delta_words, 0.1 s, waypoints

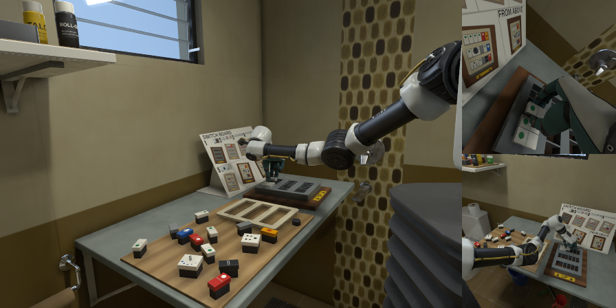R 161 321 1135, 2 100 5, 59 -5 81, 18, tips 15 29 124, 24 62 126, 6 63 125, -10 43 56, -22 41 51. Base. Camera 393, -1 18 98, 100 4 0

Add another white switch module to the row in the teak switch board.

R down 1 near 1 tipaway 0 close 2t500499500i500501500m500501500r500500500l501498501 B499500499
